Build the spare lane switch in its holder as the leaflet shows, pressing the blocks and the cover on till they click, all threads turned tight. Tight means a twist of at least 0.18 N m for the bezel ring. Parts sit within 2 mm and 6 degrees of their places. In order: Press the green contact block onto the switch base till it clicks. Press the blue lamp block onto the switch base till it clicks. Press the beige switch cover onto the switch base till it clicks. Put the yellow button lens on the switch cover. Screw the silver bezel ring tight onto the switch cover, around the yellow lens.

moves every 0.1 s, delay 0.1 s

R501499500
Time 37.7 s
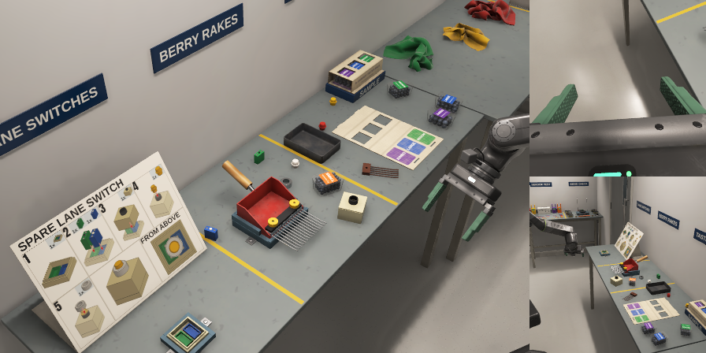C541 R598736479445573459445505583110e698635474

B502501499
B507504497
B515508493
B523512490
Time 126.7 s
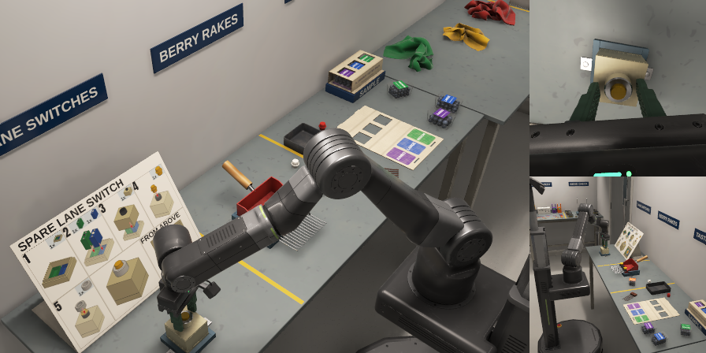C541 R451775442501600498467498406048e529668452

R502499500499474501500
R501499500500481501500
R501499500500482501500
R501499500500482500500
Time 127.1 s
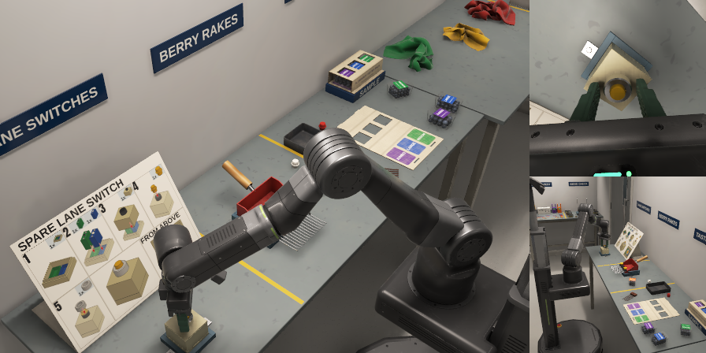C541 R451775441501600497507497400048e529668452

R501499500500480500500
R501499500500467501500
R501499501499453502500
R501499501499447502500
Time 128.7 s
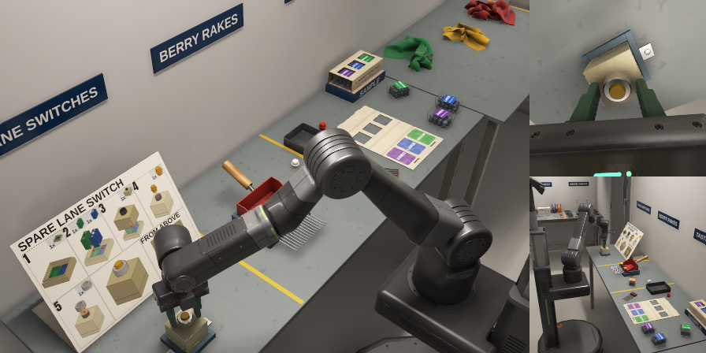C541 R451775441501600497583501555048e529668452

R501499500500469501460
R502499500500483501500
hold
R501499500500499500490
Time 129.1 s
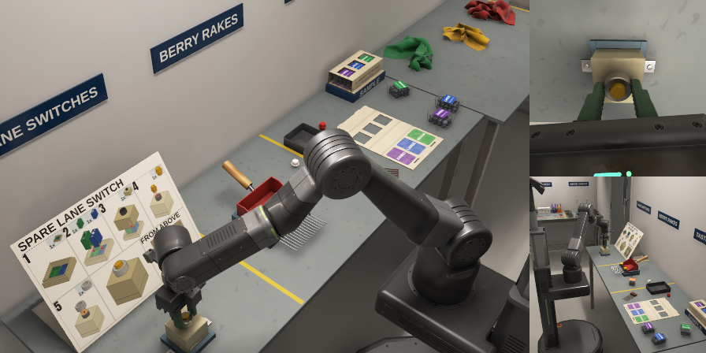C541 R451775441501600498556501583035e529668452

R501499500500500500490
R501499500499500500490
hold
hold
hold
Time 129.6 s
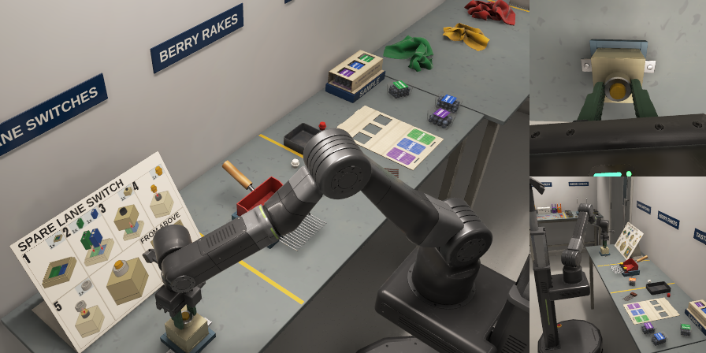C541 R451775441501600497555501583035e529668452

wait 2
R501499500500524500500
R501499500500548499500
R501499501500557499500
R501499501501557498500
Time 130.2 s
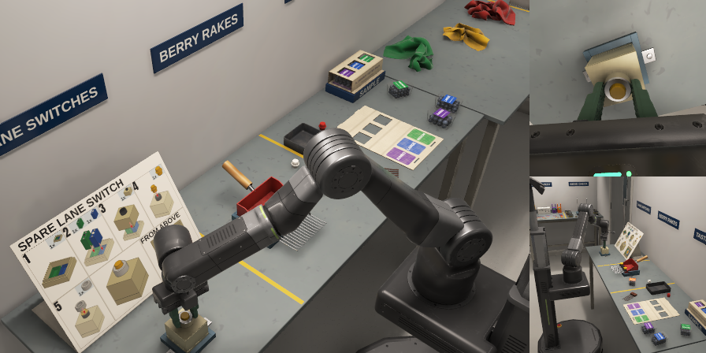C541 R450775441501600497587501550035e529668452

R502499500501557498500
R502499500501557498500
R502500500500557498500
R502500500500557498500
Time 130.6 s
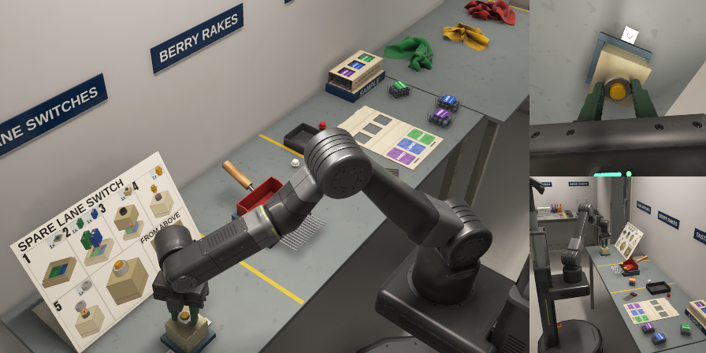C541 R450775441500600498594499466035e529667452

R502500500500557497500
R502500500500554497500
R503500500499541498500
R503499499499527499500
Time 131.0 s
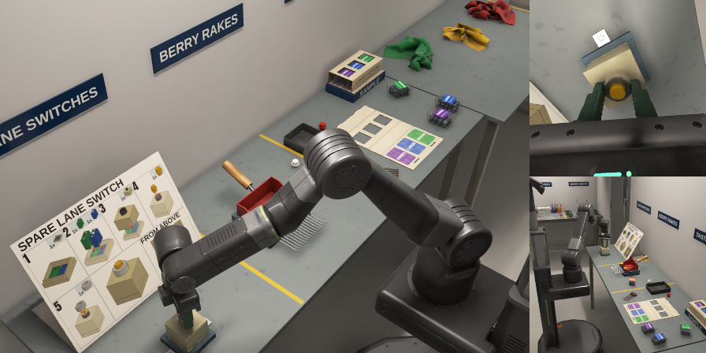C541 R450775442500600499539499408035e529668452

R502499499499520498500
R502500499499519498500
R502499499499519499500
R502499499499521499500
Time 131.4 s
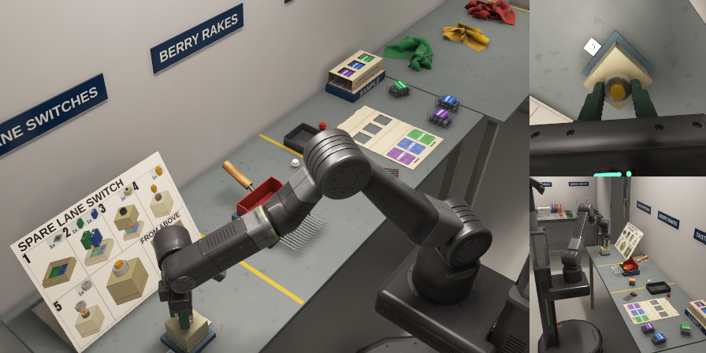C541 R450775442501600499508499400035e529668452

R502499499499534499500
R502499499499549499500
R502499499499556499500
R502499499500557498500
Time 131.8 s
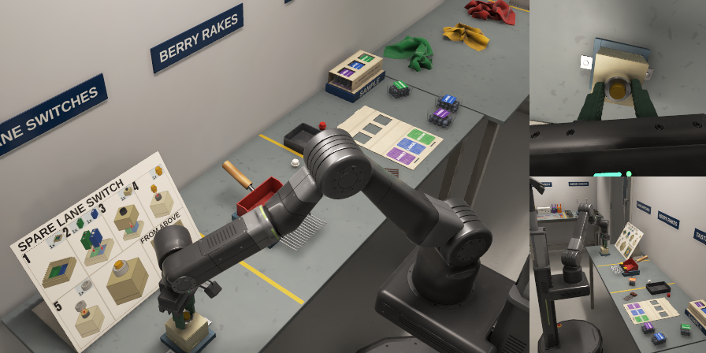C541 R451775442501600498451499413035e529668452

R501499499500557498500
R501499500500554499500
R502499500500541499500
R502499500500527499500
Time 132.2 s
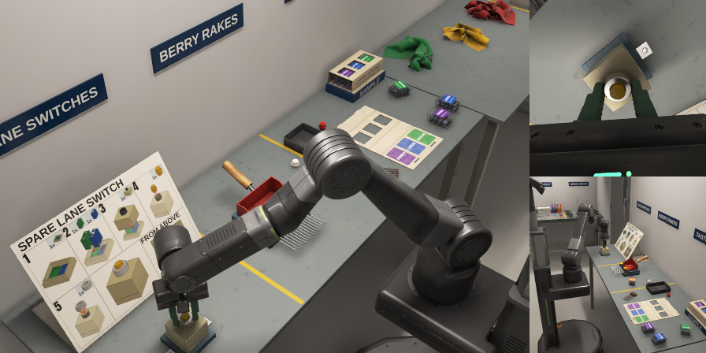C541 R450775441501600498403500476035e529668452

R502499500500520499500
R502499500500519499500
R502499500500519499500
R502499500500521499500
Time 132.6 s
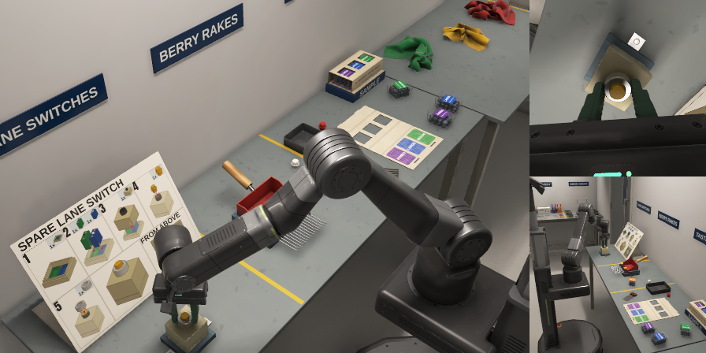C541 R450775442501600497400501508035e529668452

R502499500500534499500
R502499500500549498500
R502499500500556497500
R502500500500553497512
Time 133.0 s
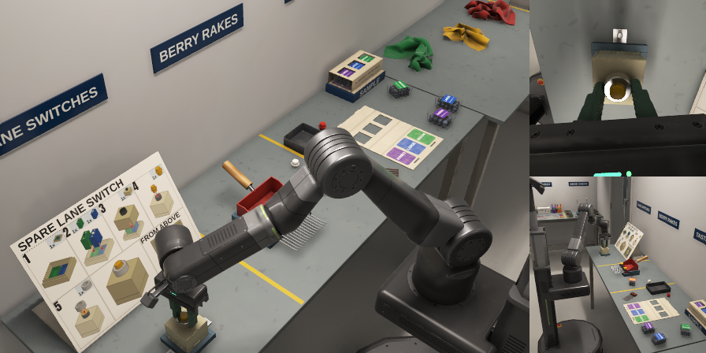C541 R450775442500600497422501562035e529667452

R502500499500533498500
hold
hold
hold
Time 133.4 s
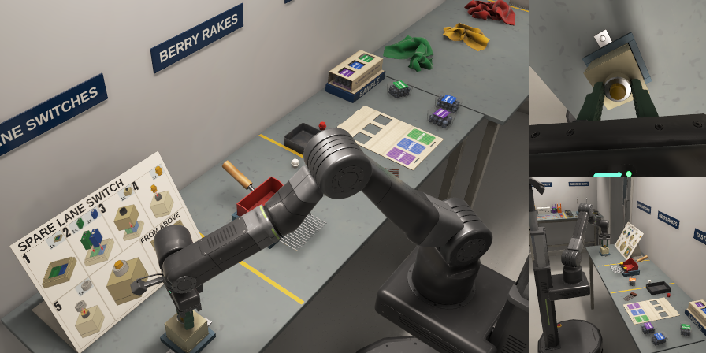C541 R451775441500600498453502588046e529667452

hold
R501498501500497500500
R501499501500477501500
R501499500499456501500
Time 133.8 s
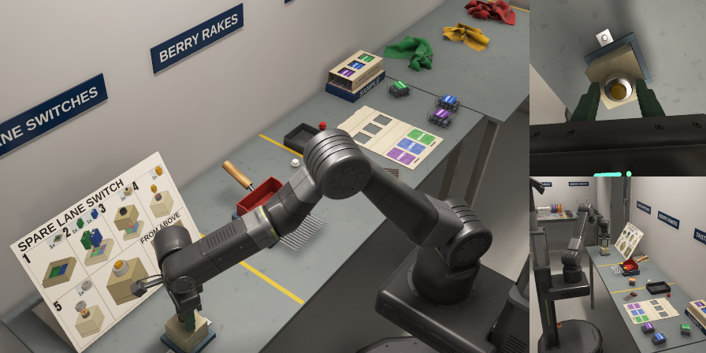C541 R451775441501600498447502585047e529668452

R501499500499447501500
R501499501499446501500
R501499500500446502500
R501499500500445502500
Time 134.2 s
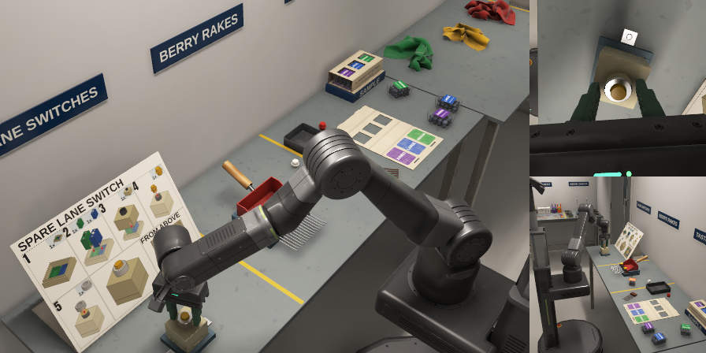C541 R451775442501600497402502522047e529668452

R502499500499445501500
R501499501499445501500
R501499500499445502500
R501499500499446502500
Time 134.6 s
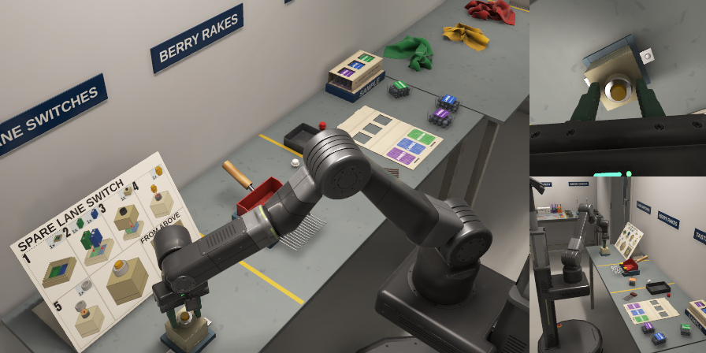C541 R451775442501600497419499442047e529668452

R501499500500446501500
R501499501500448501500
R501499500500460501500
R501499500500474501500
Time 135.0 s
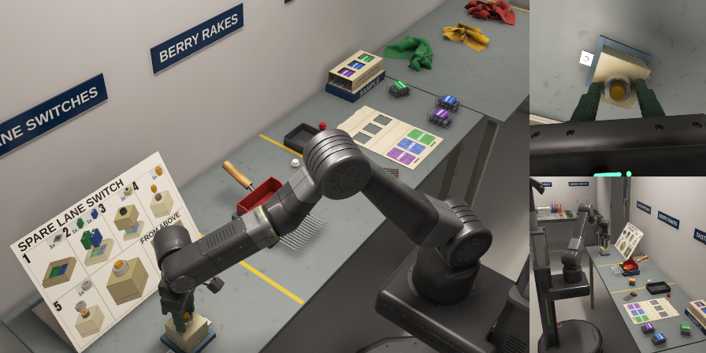C541 R451775442501600498483498401047e529668452

R501499500500481501500
R502499500499482501500
R502499500499482500500
R501499501500480500500
